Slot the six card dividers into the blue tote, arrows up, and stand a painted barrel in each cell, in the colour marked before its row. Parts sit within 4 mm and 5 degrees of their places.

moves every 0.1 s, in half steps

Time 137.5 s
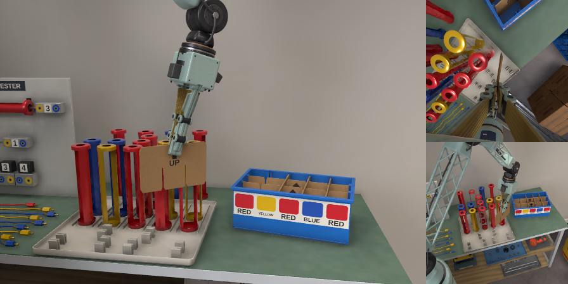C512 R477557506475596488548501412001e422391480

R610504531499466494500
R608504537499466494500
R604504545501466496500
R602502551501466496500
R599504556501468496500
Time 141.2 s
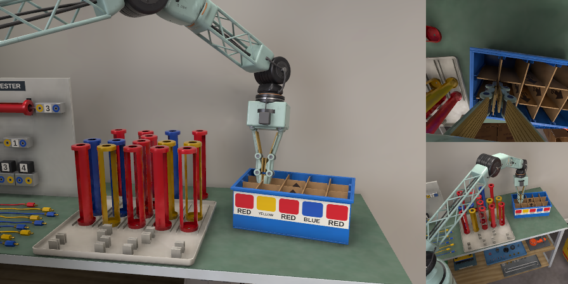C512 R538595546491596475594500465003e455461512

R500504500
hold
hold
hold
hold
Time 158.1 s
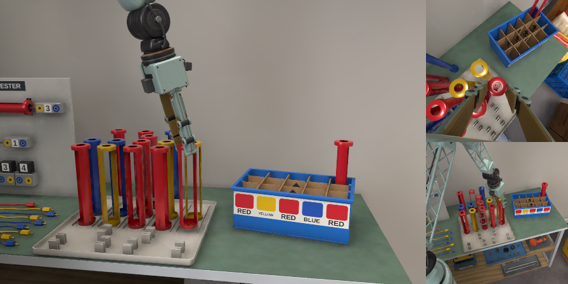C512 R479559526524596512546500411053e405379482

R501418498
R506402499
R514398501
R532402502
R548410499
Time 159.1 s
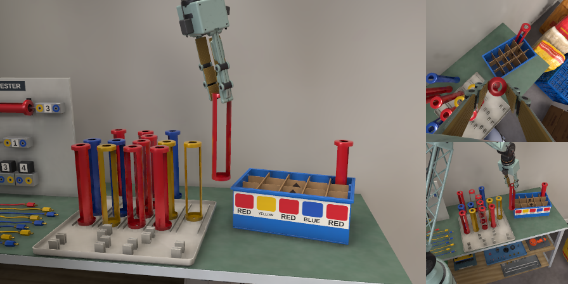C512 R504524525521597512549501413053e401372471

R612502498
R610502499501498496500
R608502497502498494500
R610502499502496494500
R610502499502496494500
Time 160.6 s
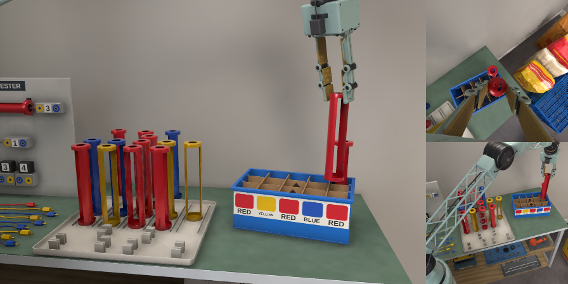C512 R584525524520597515557501418053e456427475

R528516499
R513516500
R502508501
R502504501
R500502500
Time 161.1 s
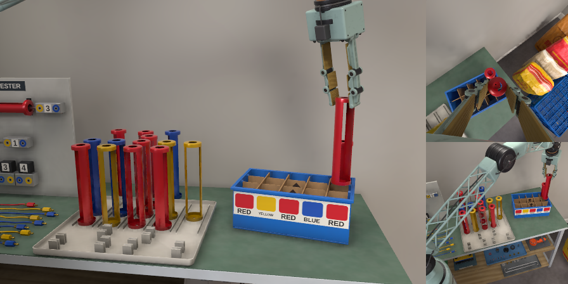C512 R588528524522596515557500418053e458432475

hold
hold
hold
hold
R497502500
R497508500
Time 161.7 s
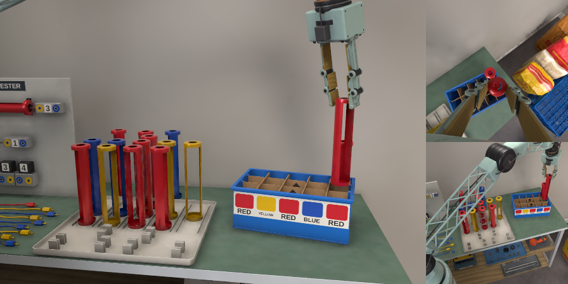C512 R588529524522596515557500418053e458432475

R497516500
R500524500
R500536500
R500548500
R500568500
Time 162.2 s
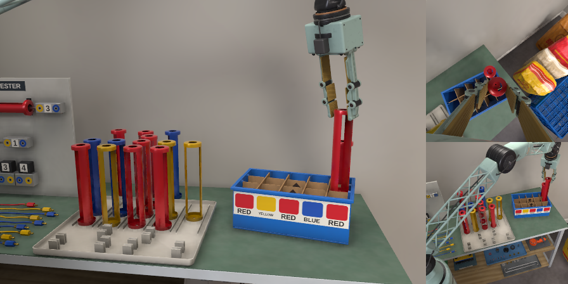C512 R588538524522596515557500418053e459433476

R500580500
R500586500
R498578499
R500564500
R500550500
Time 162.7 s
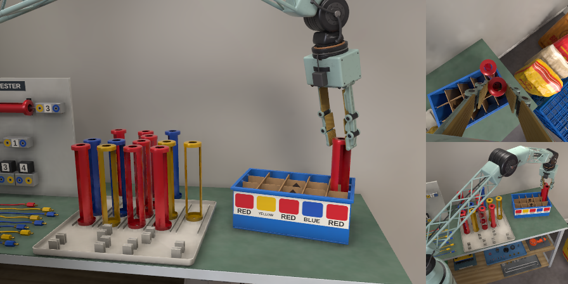C512 R588558524522597515557500418053e462440477

R500532500
R498520499501500498516
R498512499
R500504500500500500500
hold
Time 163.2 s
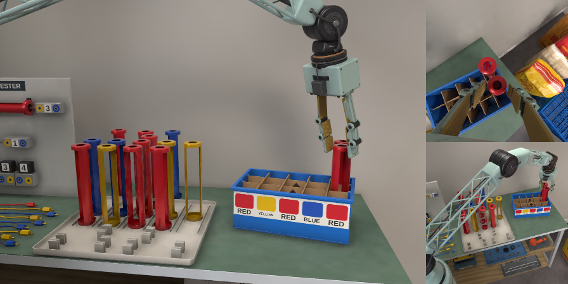C512 R588562524522596515557500418069e463442477

R500500500
hold
hold
hold
hold
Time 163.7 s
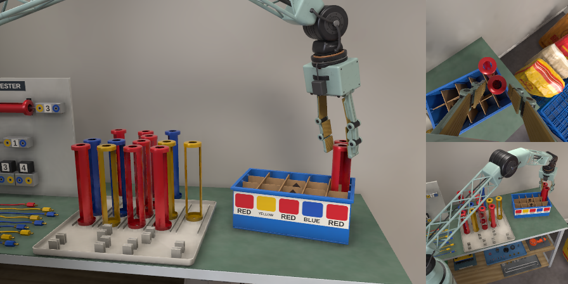C512 R588562524522596515557500418069e463442477

hold
hold
hold
hold
hold
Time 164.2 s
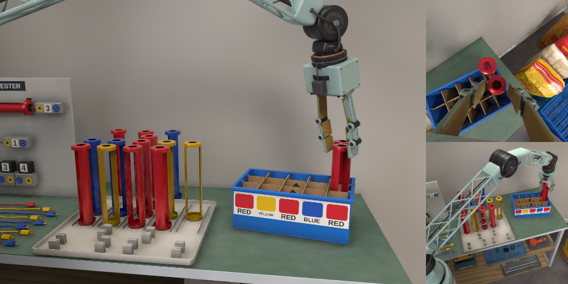C512 R588562524522596515557500418069e463442477

R500498500
R500486500
R500470500
R496452499
R489444501
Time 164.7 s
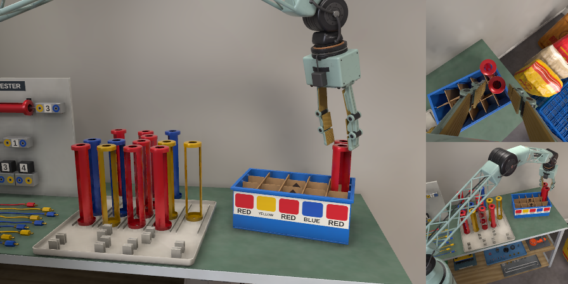C512 R587555524522596515557500418069e462439476

R469454501499502502500
R448474503
R421488505498502503500
R401494504498504506500
R388496505498504506500
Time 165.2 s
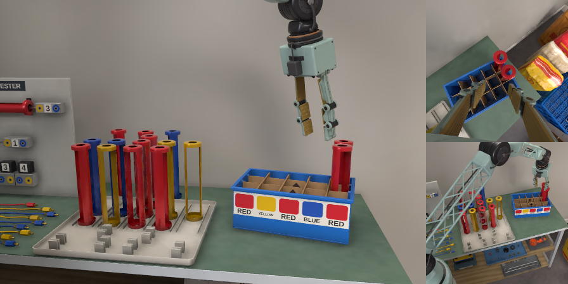C512 R569550525522597514555500416069e451421477

R386498503497504508500
R385496505495504509500
R387496506495504509500
R387498506495504509500
R386498503495504509500
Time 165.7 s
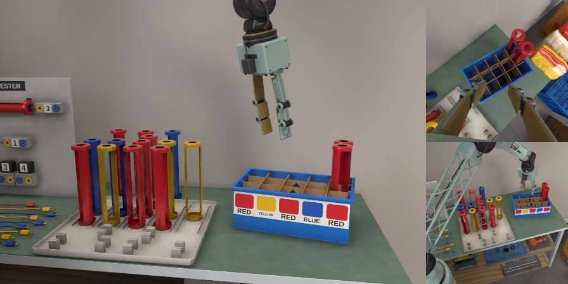C512 R539549526520597512551500414069e435402478

R388498505495504509500
R388498505495504509500
R387498506495504509500
R387500506497504510500
R388498505498504509500
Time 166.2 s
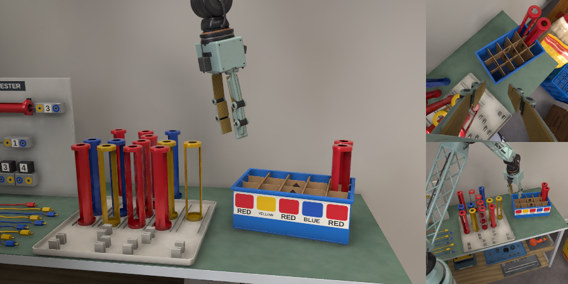C512 R510549527516598509548500412069e419388480

R388498505497504508500
R387498506495504509500
R387500506495504509500
R388500505495504509500
R388496505498504509500
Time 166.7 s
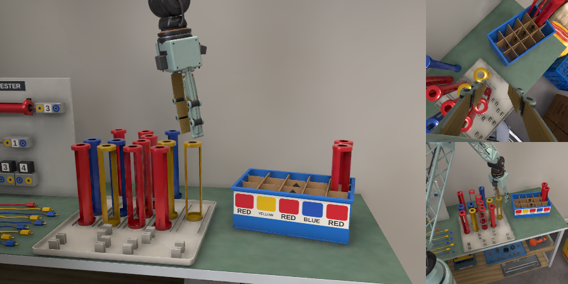C512 R480548528514599506544499410069e404378481

R395498505498504509500
R406500504497504508500
R425504506497502508500
R446512504
R472518504
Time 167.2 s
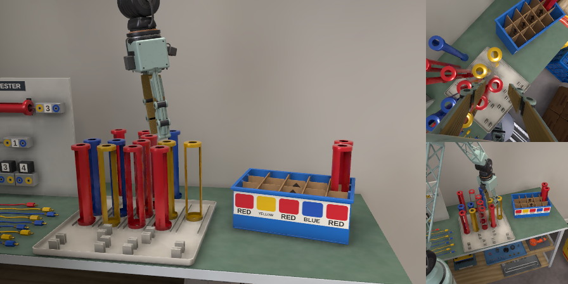C512 R460550529511599505542499409069e393372482

R488520503
R497514500499500504500
hold
hold
hold
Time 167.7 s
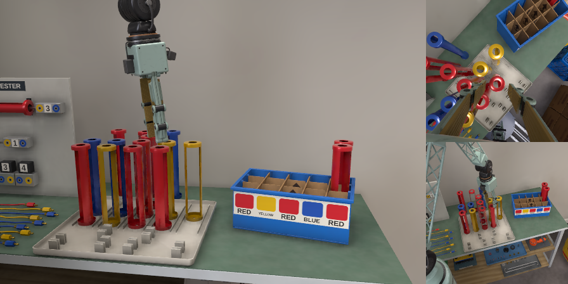C512 R459552529509599504542500409069e394373484

hold
hold
R500512500
R500526500
R500540500
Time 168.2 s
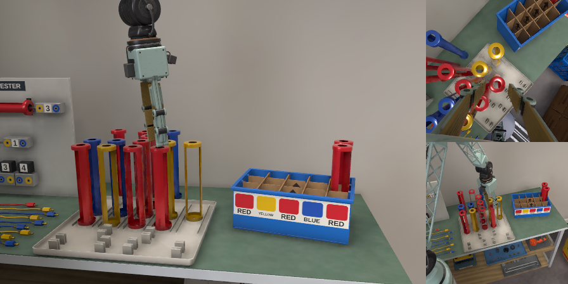C512 R460555529509600504542500409069e396374485

R500544500
R500538500
R500528500
hold
R500502500
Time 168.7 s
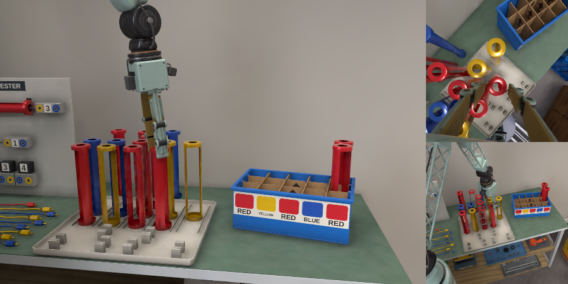C512 R459562529509600504542500409069e401379488

hold
R500500500500502500478
hold
R500500500500500500500
hold
hold
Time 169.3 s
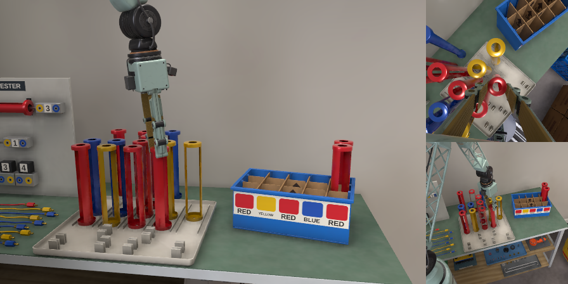C512 R459562529509600504542500409053e401379488

hold
R500498500500500500493
R500486500500500500504
R500468500
R500436500
R503410500
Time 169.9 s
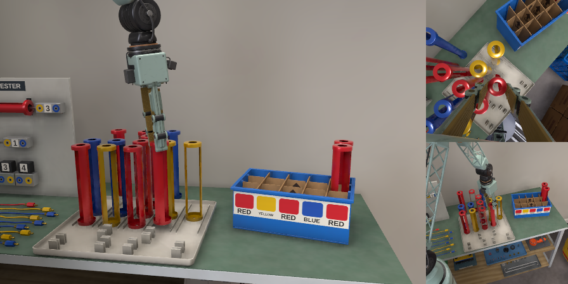C512 R460556529509599504542500409053e397375486

R504394498
R512390497
R526396495
R540408493
R558436494
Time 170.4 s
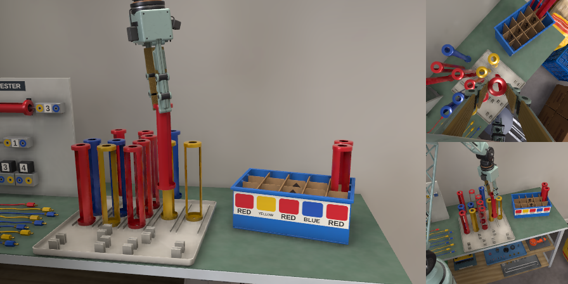C512 R464529528509600504542500409053e385365475

R570464491
R591488487
R606498483
R613500481
R615502482
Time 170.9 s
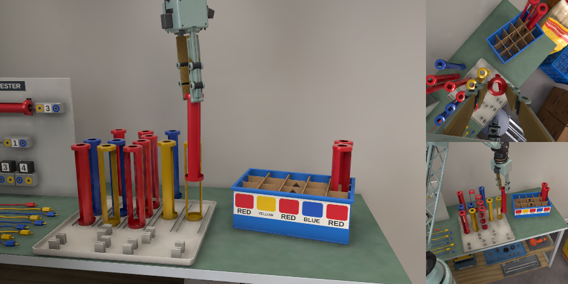C512 R488524524507600504542501409053e398371474

R612502483
R615502482
R615502482
R615502482
R615502482
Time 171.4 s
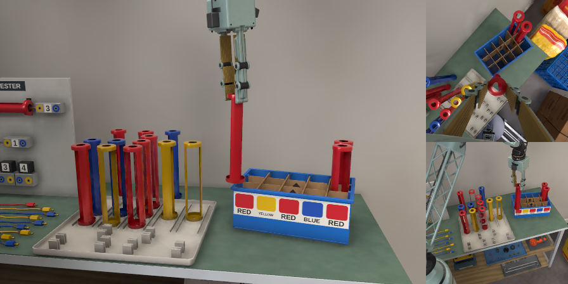C512 R517524520507600504542501409053e417384474

R613502484
R615502482
R615502482
R615502482
R615502482
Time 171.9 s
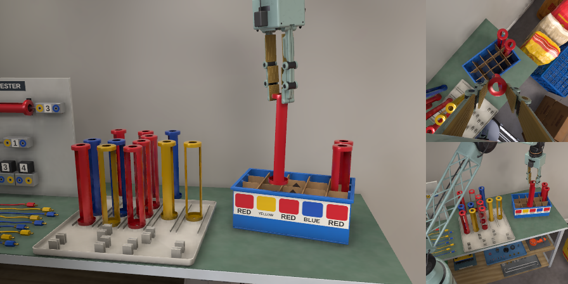C512 R546524515507600504542501409053e436401473

R615502482
R615502482
R609504486
R599504486
R580510488
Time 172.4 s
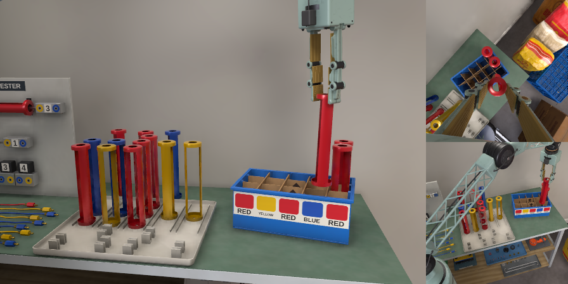C512 R574524511507600504542501409053e456427473

R559512492
R534516498
R516518499
R504512501
R502506501
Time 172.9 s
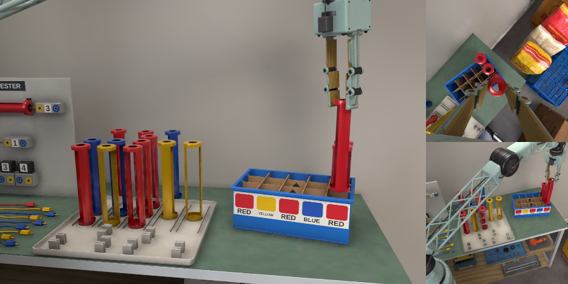C512 R583528510509600504542500409053e462438473

R500502500
hold
hold
hold
R498502499
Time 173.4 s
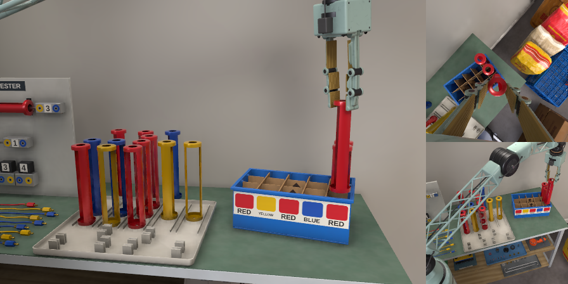C512 R583528510509600504542500409053e462437473

R494508498
R494516498
R498522499
R500534500
R500548500
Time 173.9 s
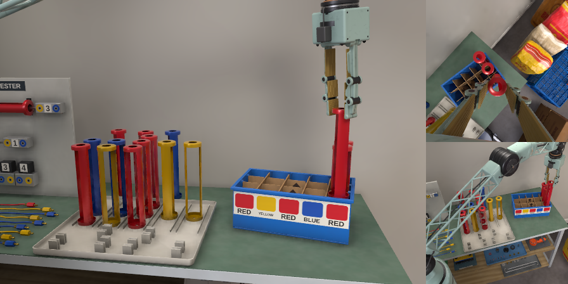C512 R582534509509600504542500409053e462437473

R500568500
R500582500
R500586500
R500578500
R500562500
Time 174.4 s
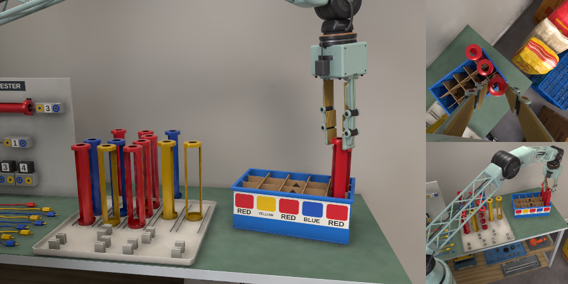C512 R582555509509600504542500409053e464442473

R500548500
R500532500
R500522500500500500516
R500510500
hold
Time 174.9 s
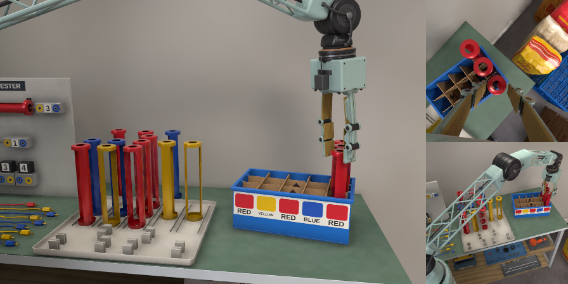C512 R582562509509600504542500409066e466446474

hold
hold
hold
hold
hold
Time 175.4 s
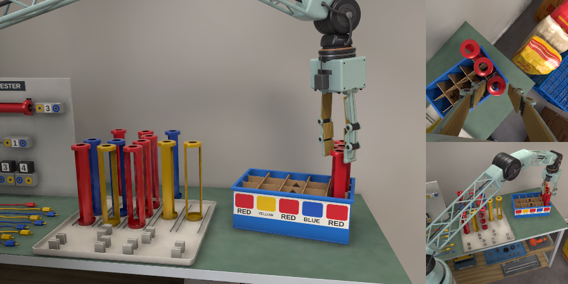C512 R582561509509600504542500409069e465445474

hold
hold
hold
hold
hold
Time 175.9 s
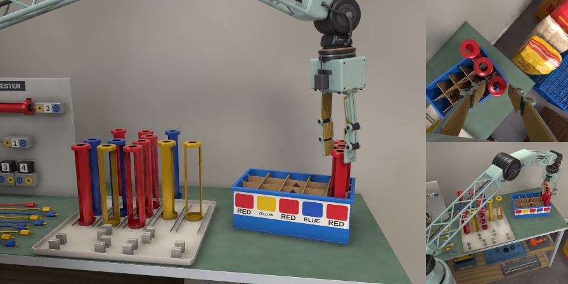C512 R582561509509600504542500409069e465445474

hold
hold
R500488500
R500472500
R497452500
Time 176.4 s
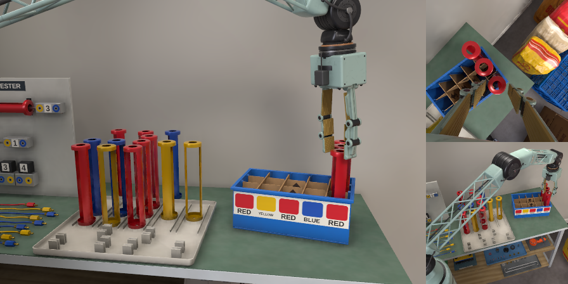C512 R582558509509600504542500409069e465444474

R491444505
R475456516500500500500
R460474530501502498500
R440488545
R422494556500504497500
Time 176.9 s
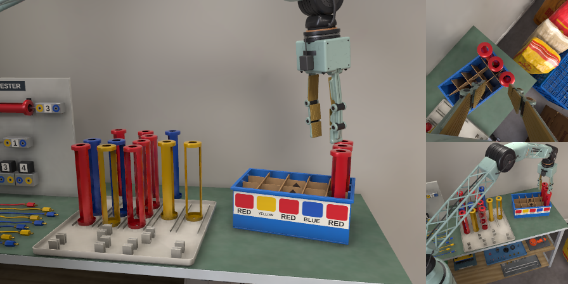C512 R572550516511599505541500409069e458432476

R411498563500504497500
R407498565501504498500
R410498565501504498500
R410500565
R410498565500502500500
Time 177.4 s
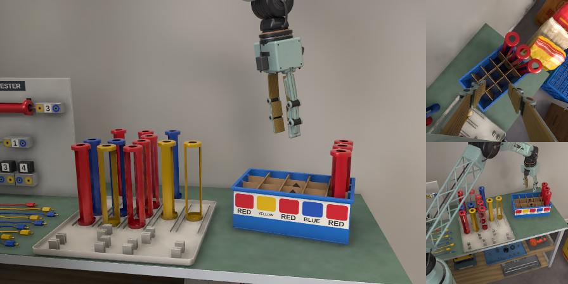C512 R551549532515599505538499407069e442413484

R413500564503504500500
R410500565503504500500
R410498565
R410500565500502500500
R410500565500504500500
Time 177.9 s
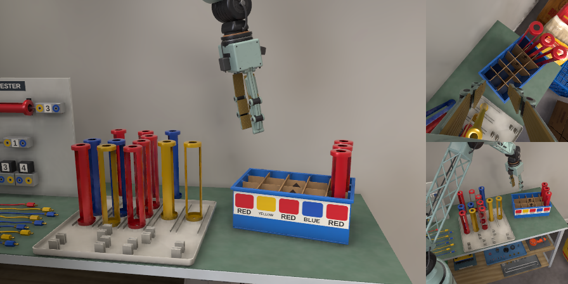C512 R525550550518598505534499406069e427402493

R409498566503504500500
R410498565503504500500
R411500563
R410500565500504500500
R410502565501504498500
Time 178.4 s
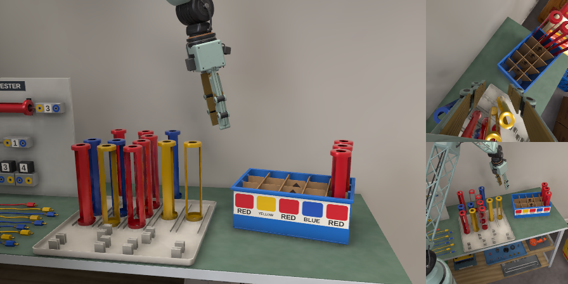C512 R504549565521598506531499405069e413395502

R410500565
R411498563503502500500
R411502563503504500500
R410500565501504498500
R410498565501504498500
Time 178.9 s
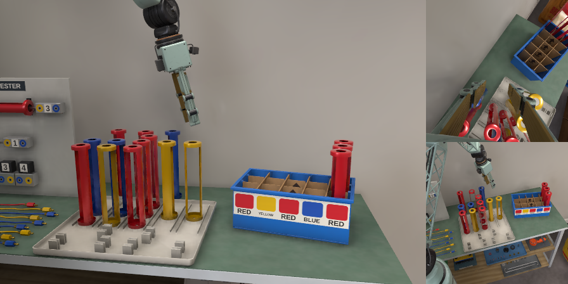C512 R478549584525597506527499404069e399390512

R415500561
R424502553502502501500
R443506542502502501500
R458512531
R477518517502500501500
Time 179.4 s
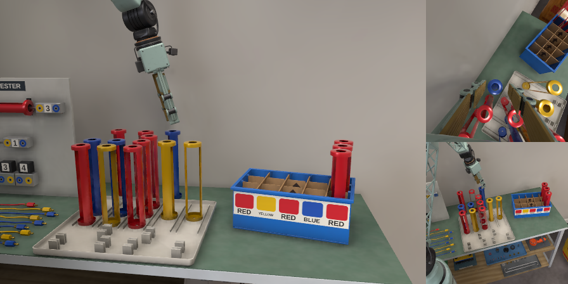C512 R462551595526596506525499403069e388390519

R490520507
hold
R500504500
hold
hold
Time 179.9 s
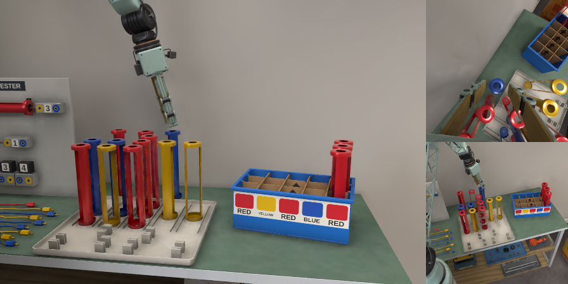C512 R462553595526596507525500403069e388391521

R500514500
R500526500
R501542498
R501546498
R500540500
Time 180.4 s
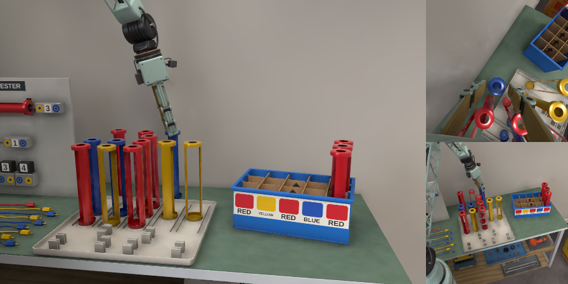C512 R462562595525596507526500403069e391394523

R499526502
R500510500
hold
hold
R499500502500500500478
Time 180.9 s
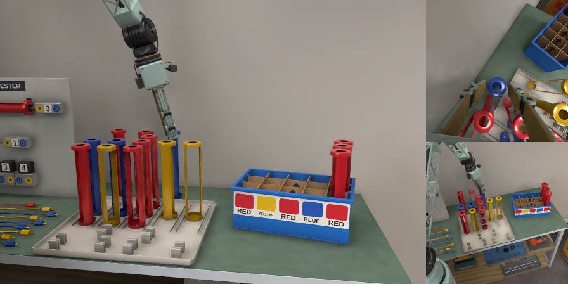C512 R462564595526596507526500403069e392396525

R499500502
R500500500
hold
hold
hold
R500498500
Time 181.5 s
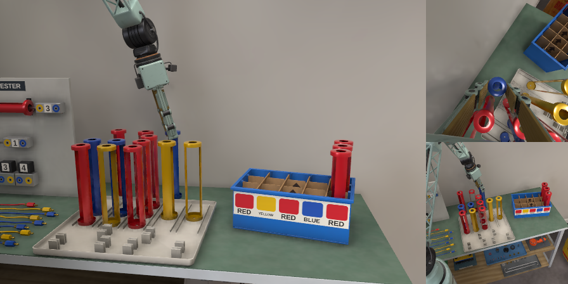C512 R462564595526596507526500403052e392396525

R500488500500500500494
R500470500
R500440500
R500416500
R502398497
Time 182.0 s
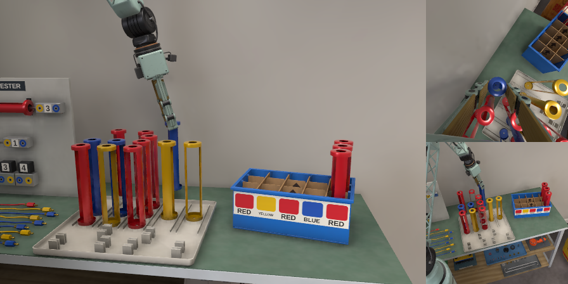C512 R462553595526596507526500403052e389390520

R508396496
R519396492
R530404488
R545426481
R557450475
